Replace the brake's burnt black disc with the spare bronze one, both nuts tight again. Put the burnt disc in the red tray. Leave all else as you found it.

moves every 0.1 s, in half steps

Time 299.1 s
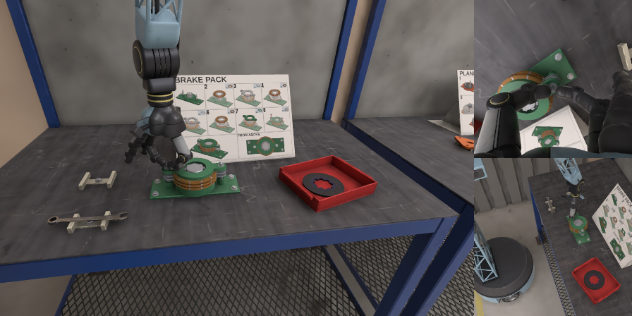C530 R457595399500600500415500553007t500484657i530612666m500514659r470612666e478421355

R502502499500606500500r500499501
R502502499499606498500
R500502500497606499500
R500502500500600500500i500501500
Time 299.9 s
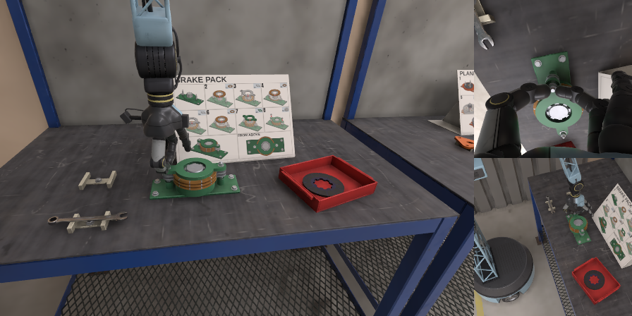C530 R457595399500600500502500600007t500484657i530611667m500514659r470611667e462417359

R502502499500420500500e541512491
R500502500500398500500t500498500m500502500
R500502500500392500500t500498500m500502500
R499500498500394500500t500495500m500504500
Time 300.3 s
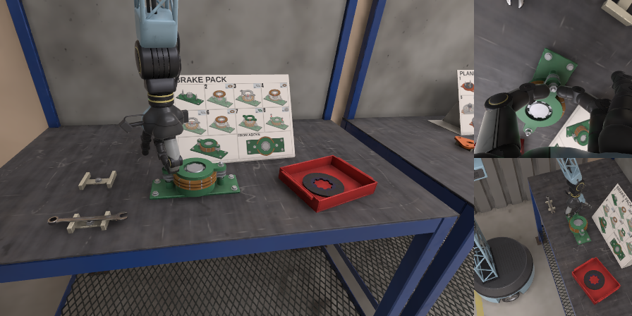C530 R458595399500600500438500578011t500482657i530611667m500517659r470611667e471419357

R499500498500394500500t500496500m500504500
R500500500500394500500i500501499r500502499e558520481
R501500502501396502500i500507495r500507495
R501500502501398502500t500505501i500513490m500497501r500513490
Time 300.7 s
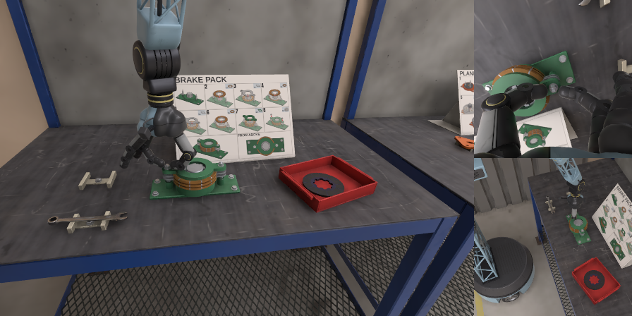C530 R457595399500600499401500515018t500479657i530615664m500520660r470616664e482423354

R500500500501402502500i500512491m500496501
R498500501500406500500m500495500
R500500500500412500500t500504500m500498500
R502500499503434501500t500504500m500501500e529512486
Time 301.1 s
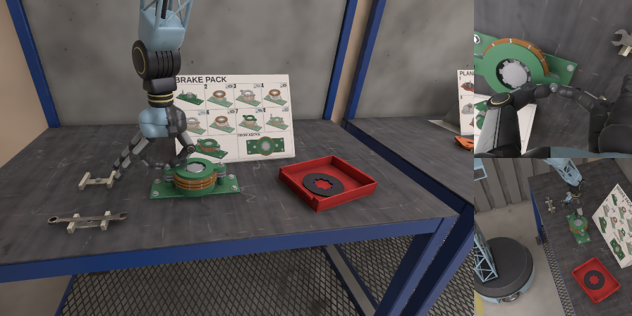C530 R457595399500600499412500452009t500484658i530625656m500516660r470624657e490427351

R502500499501482502500m500501500
R500500500500530500500t500499499m500499499
R498500501500568500500t500501498i500498502m500494497r500499501
R497500499500588500500i500494505m500493497r500497503e463480516
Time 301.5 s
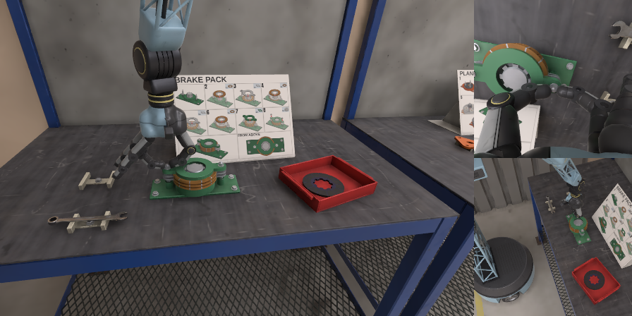C530 R457595399499600500403499475008t500485658i530624657m500516660r470624658e489426351

R499500498499598498500i500493506r500495504
R502500499497600499500i500493506m500496499r500495504
R500502500500602500500i500493505r500496503e454484517
R500502500500604500500i500496503r500495504
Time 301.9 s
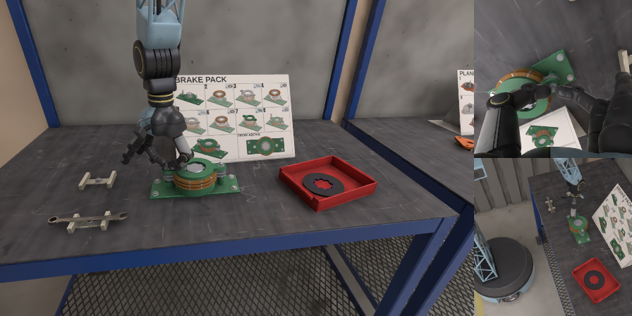C530 R457595399500600500410500545008t500484657i530615665m500515660r470618662e480422354

R500502500500606500500i500497502r500495504
R500502500497606499500
R500502500497606499500i500498501
R500502500499604498500
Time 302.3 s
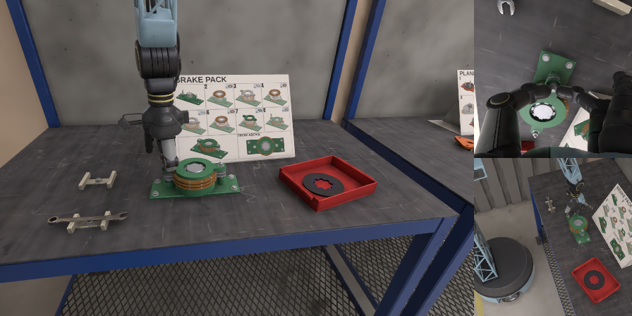C530 R457595399500600499465500594008t500484657i530613666m500515659r470614666e470419357

R500502500500596500500
R500502500500580500500
R500502500500550500500
hold
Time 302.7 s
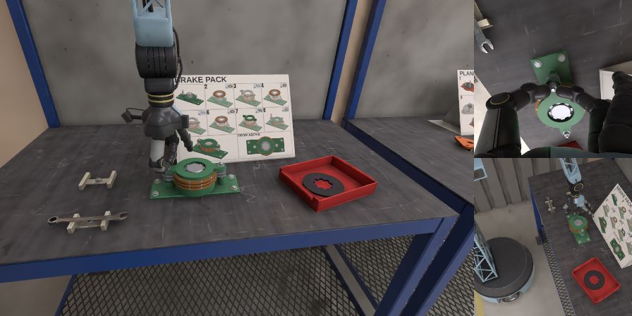C530 R458595399500600500513500599008t500484658i530612666m500515659r470614666e463417359

hold
hold
R500500500500500500500
hold
hold
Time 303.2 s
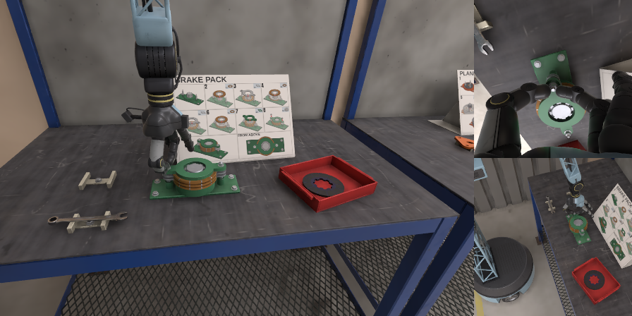C530 R458595399500600500514500599008t500484658i530612666m500515660r470614666e462417359

Rt500503498i500499501r500499500
R500502500500492500500t500502499m500498499
R500502500500476500500t500501500i500499500m500499500r500501500
R500504500500454500500t500499500i500500499m500501500
R500504500500426500500i500501499
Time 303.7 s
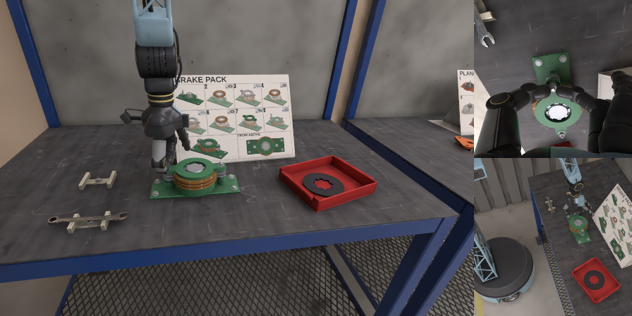C530 R458595399500600500498500600008t500484658i530611667m500515659r470615665e464418359

R499502498500404500500t500498500m500502500
R500500500500394500500t500498500m500502500
R500500500500394500500t500496500m500504500
R500500500501396502500e559518483
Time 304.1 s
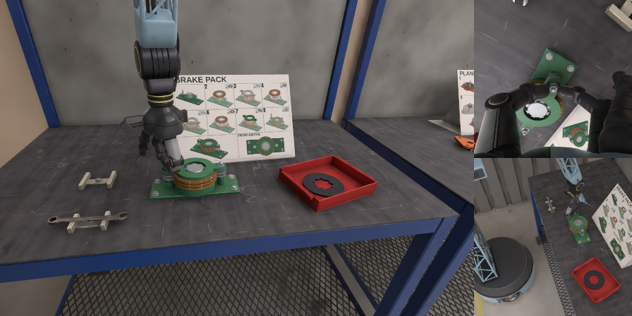C530 R457595399500600500433500574013t500481658i530612666m500518659r470614666e472420357

R500500500501396502500t500497500i500505497m500502500r500504497
R502500499501394502500t500498500i500508495r500507494
R500500500500396500500t500504500i500511492m500498500r500510491e553520480
R500500500502400499500t500505500i500507494m500496500
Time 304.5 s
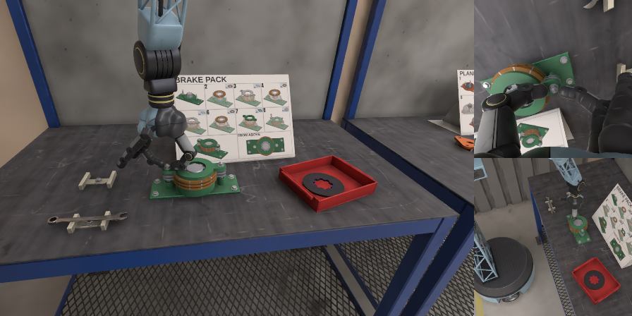C530 R458595399500600499400500509017t500479658i530621660m500519660r470618663e484424353

R501498502502406499500
R500500500500412500500t500504500m500496500e541522484
R500500500500426500500m500501500
R502502499501470502500t500503500
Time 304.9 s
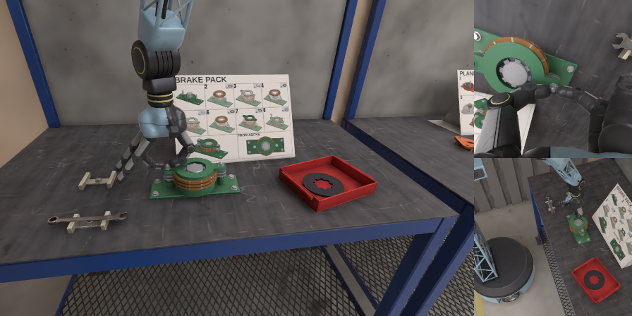C530 R458595399500600499414500449009t500484658i530621660m500516660r470620661e492428350

R500502500501520502500t500500499m500497498r500504496
R497500499500564500500t500500499i500500499m500494498r500502498
R498500501500586500500i500499501r500500499
R500500500499596498500t500501499i500499501r500500499e460480515
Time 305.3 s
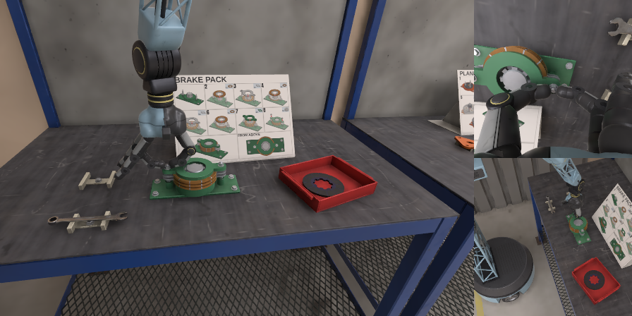C530 R457595399500600500402500480008t500484657i530618662m500516659r470617663e487425352

R502502499497600499500i500499500r500501499
R502502499498602501500
R503502501500604500500i500499501r500503497
R503502501499606498500i500495503
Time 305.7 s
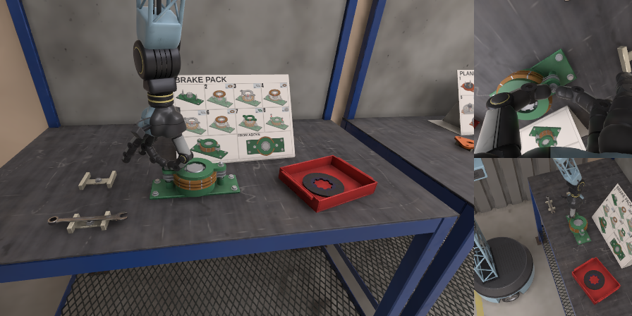C530 R457595399499600500413499549007t500485657i530618663m500515659r470614666e478421355

R500502500499606498500i500495504
R502502499500606500500i500498502
R502502499500604500500i500499501m500497500
R502502499498598501500i500500499
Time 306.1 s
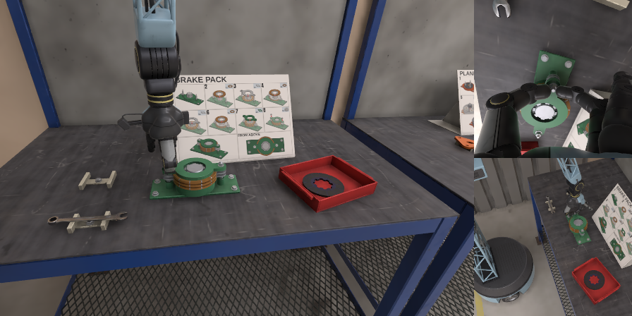C530 R457595399500600500470500595007t500484657i530614666m500515659r470612667e467418358

R502502499497586499500t500502499i500502498
R502502499500556500500i500499500
R499502498500524500500
Ri500497502m500496499r500505496
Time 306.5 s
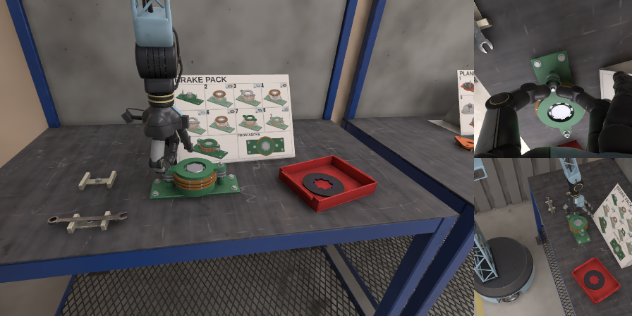C530 R458595399500600500513500599008t500484657i530613666m500515660r470612667e462417359

Rt500504499i500496503m500494498r500504497
Rt500504498i500495503m500494497r500503498
Rt500503499i500498501m500496499r500502499
Rt500500499i500502499m500499500r500499500
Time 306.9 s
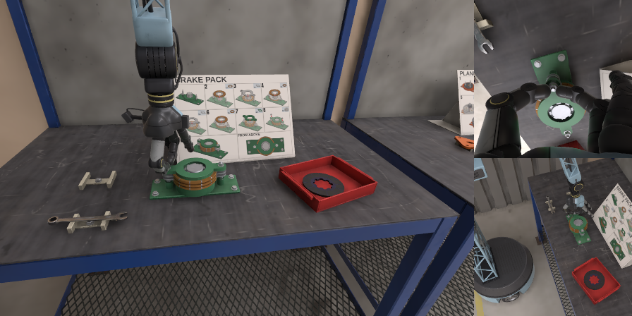C530 R458595399500600500513500599008t500484657i530608669m500515660r470614666e462417359

Rt500499500i500504498m500501500r500499501
Rr500498501
R499496498t500498500m500502500r500501500
R497478499t500498500m500502500
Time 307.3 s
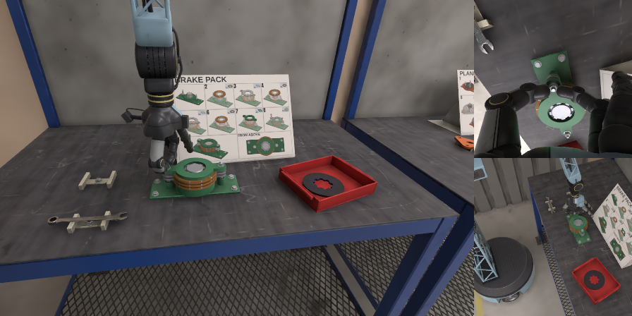C530 R458595399500600500512500599010t500483657i530612667m500516660r470611668e462417359

R491462491t500495500m500504500
R478454478i500505496r500505496
R464458461i500509493r500508494
R454462455i500510492r500509493
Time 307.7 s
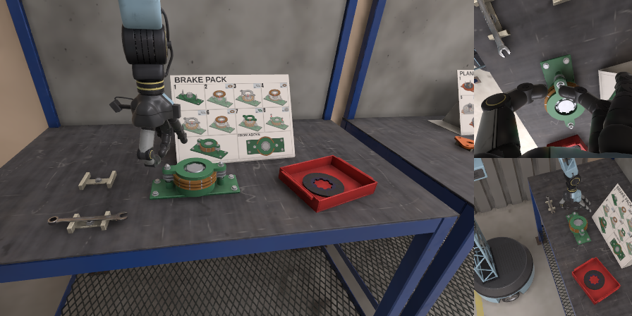C530 R453586394500600500512500599018t500479657i530618662m500520660r470618662e459409357

R451470454t500499501i500507494r500507494
R460478461t500499501i500504496r500504496
R474484471i500503498r500503497
R488492486r500504496
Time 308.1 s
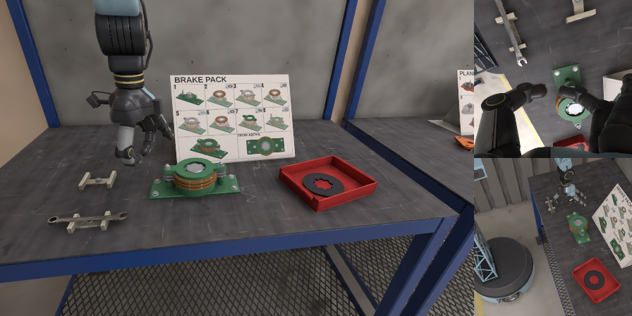C530 R445582387500600500512500599019t500477658i530625657m500520660r470621661e450401356

hold
Rr500503497
hold
Rr500505495
Rt500495506i500497503m500506506r500502498
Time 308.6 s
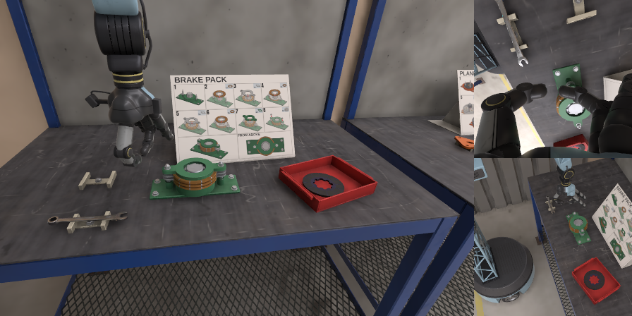C530 R445582387500600500512500599019t500477658i530625657m500520660r470620661e450401355

Rt500476518i500487510m500525517r500495504
Rt500454521i500476517m500550520r500483512
Rt500443512i500477515m500557511r500475514
Rt500452501i500478511m500539502
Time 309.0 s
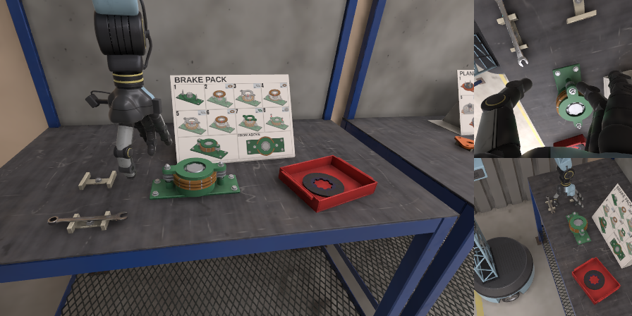C530 R445582387500600500512500599108t500437680i530604672m500568681r470603674e450401355

hold
Rt500487496m500510498r500496501
Rt500495498
R499500498t500499499i500498500m500502498r500498500
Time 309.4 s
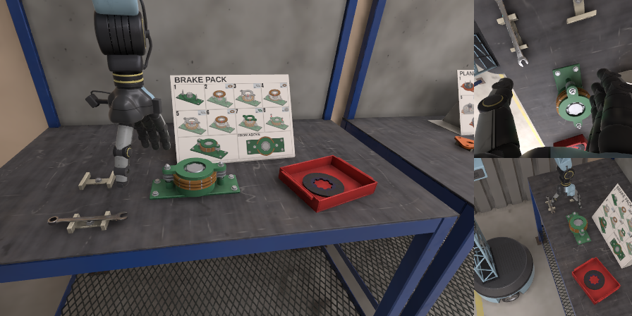C530 R445582387499600500512500599152t500409676i530591678m500590679r470591678e450401355

R486502487500496500500t500503499i500495500m500495499r500495500
R467504475502492499500t500507500i500492500m500492500r500492500
R452504463502488499500t500509500i500490500m500491500r500490500
R445504460503486498500t500510500i500490500m500490500r500490500
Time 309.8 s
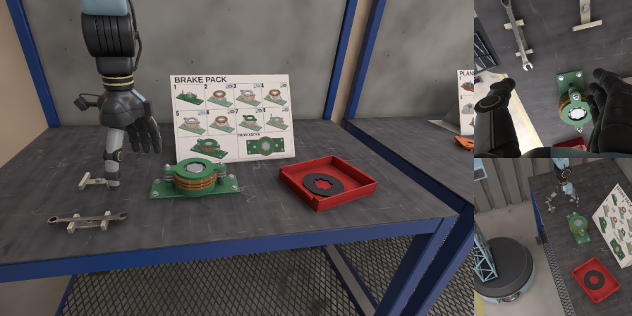C530 R440582383500600501507499600142t500415676i530581678m500581678r470582678e444400356

R448506456503486501500t500509500i500490500m500490500r500490500
R448506456503486501500t500508500i500490500m500490500r500490500
R449506458503486501500t500506500i500490500m500489500r500490500
R444504458502486499500t500506500i500489500m500489500r500489500
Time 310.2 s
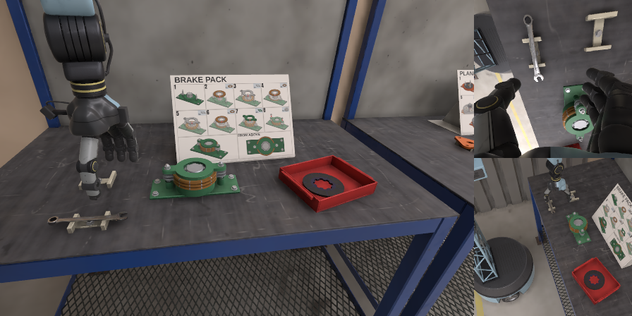C530 R429583374499600503497497600119t500425676i530569678m500568678r470569678e430400357

R445506455502486499500t500507499i500489500m500489500r500489500
R446506457502486499500t500508499i500489500m500489500r500489500
R449506458504486500500t500509499i500489500m500489500r500489500
R449506458503486501500t500509500i500489500m500489500r500489500e407506490
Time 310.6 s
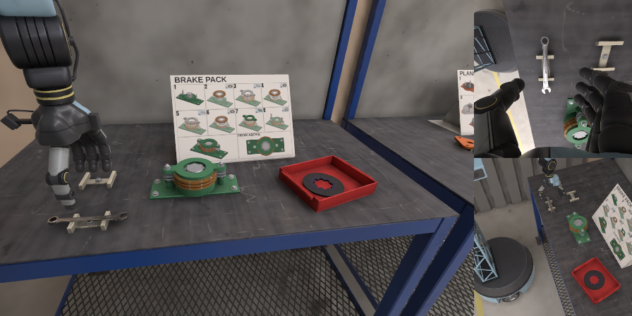C530 R418585366499600505488495599097t500434676i530555678m500554678r470555678e414400356

R459512463502490499500t500510500i500488500m500489500r500489500e423514493
R470522475502494499500t500510500i500488500m500488500r500488500e443524500
R486534487t500511500i500488500m500488500r500488500e465534508
R495540496500498500500t500510500i500489500m500488500r500488500e478542514
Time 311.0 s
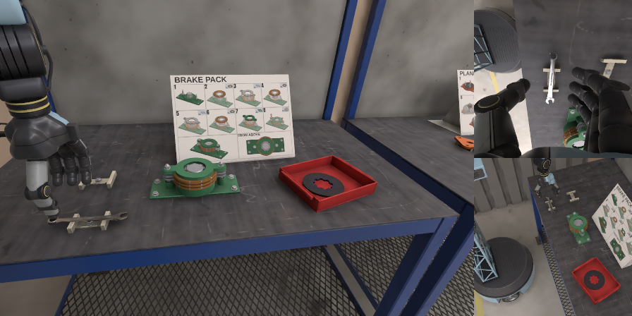C530 R412589360499600506482494598072t500445676i530541678m500540678r470541678e401404356

R500542500t500510500i500489500m500488500r500489500e488544516
R501540502t500511500i500494500m500495500r500494500e487542514
R502528499t500512500i500495500m500495500r500495500
Rt500512500i500496500r500495500
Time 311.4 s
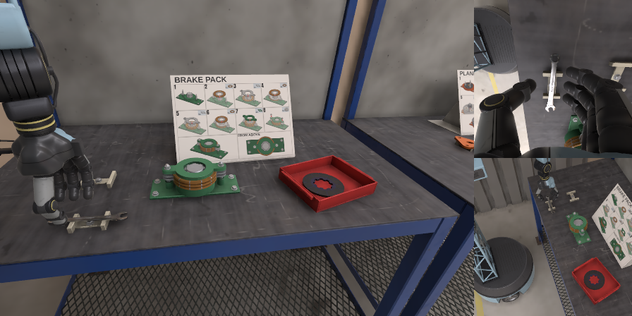C530 R412597360499600506482494598050t500457676i530531678m500530678r470531678e399412358

R500500500t500512500r500496500
R500500500t500501500i500499500m500498500r500498500
Rt500504499i500496499m500497499r500497499
Rt500502500i500499500m500499500r500499500
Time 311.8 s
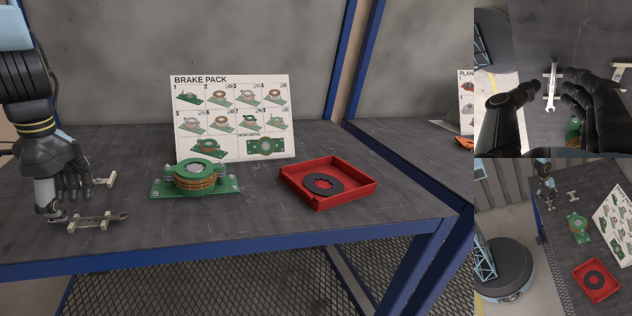C530 R412597360499600506482494598039t500465676i530528678m500527678r470527678e399413358

Rt500505500
Rt500501500
Rt500504499i500498500m500498500r500498500
R500502500t500502500m500497500r500497500
